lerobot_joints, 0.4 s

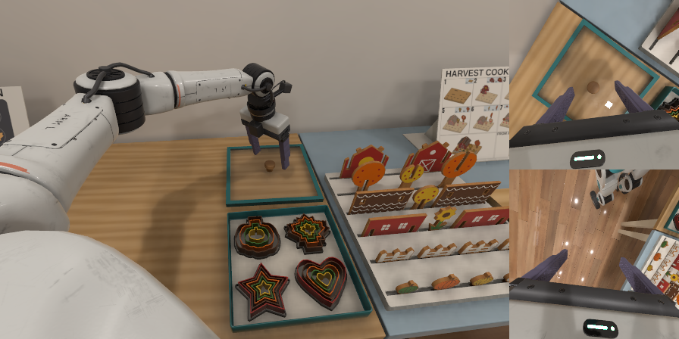R joints 157 77 -120 118 -61 115 -103, 300 -369 324, 0 0 -100, 56 83 0, 128. L joints 86 48 -94 61 -92 69 13, 629 409 68, 24 -1 -97, -2 -100 0, 100. Torso joints 398. Base. Head 40 40. Camera 135 55 527, 58 49 -64, 65 -76 0
{"right_j1.pos": 157.2, "right_j2.pos": 77.3, "right_j3.pos": -120.4, "right_j4.pos": 117.6, "right_j5.pos": -60.5, "right_j6.pos": 114.8, "right_j7.pos": -102.7, "right_grip.pos": 100, "left_j1.pos": 86.3, "left_j2.pos": 48.0, "left_j3.pos": -94.4, "left_j4.pos": 60.9, "left_j5.pos": -91.6, "left_j6.pos": 68.7, "left_j7.pos": 12.6, "left_grip.pos": 78, "t1.pos": 398.5, "forward.pos": 0.0, "left.pos": 0.0, "turn_left.pos": 0.0, "pan.pos": 40.2, "tilt.pos": 40.1}

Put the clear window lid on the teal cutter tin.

{"right_j1.pos": 157.2, "right_j2.pos": 77.3, "right_j3.pos": -120.4, "right_j4.pos": 117.6, "right_j5.pos": -60.5, "right_j6.pos": 114.8, "right_j7.pos": -102.7, "right_grip.pos": 100, "left_j1.pos": 85.6, "left_j2.pos": 47.4, "left_j3.pos": -94.5, "left_j4.pos": 59.8, "left_j5.pos": -91.9, "left_j6.pos": 67.7, "left_j7.pos": 12.6, "left_grip.pos": 47, "t1.pos": 398.4, "forward.pos": 0.0, "left.pos": 0.0, "turn_left.pos": 0.0, "pan.pos": 40.1, "tilt.pos": 40.1}
